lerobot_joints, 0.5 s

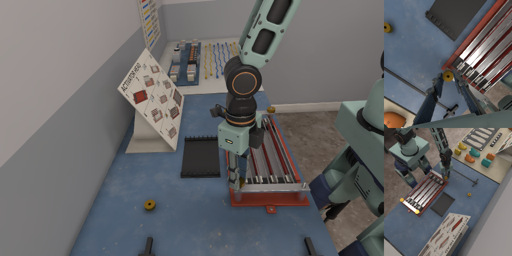R joints -7 26 -2 131 4 23 37, 382 30 97, -1 1 -100, -59 -80 0, 29. Torso joints 403. Base. Camera 451 459 564, 8 -82 -57, -100 -4 -8
{"j1.pos": -6.6, "j2.pos": 26.1, "j3.pos": -2.4, "j4.pos": 131.2, "j5.pos": 3.9, "j6.pos": 23.4, "j7.pos": 37.3, "grip.pos": 21, "t1.pos": 403.1, "forward.pos": 0.0, "left.pos": 0.0, "turn_left.pos": 0.0}

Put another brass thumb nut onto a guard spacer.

{"j1.pos": -9.8, "j2.pos": 28.3, "j3.pos": -6.0, "j4.pos": 131.1, "j5.pos": 9.4, "j6.pos": 21.6, "j7.pos": 47.9, "grip.pos": 15, "t1.pos": 403.0, "forward.pos": 0.0, "left.pos": 0.1, "turn_left.pos": 0.0}
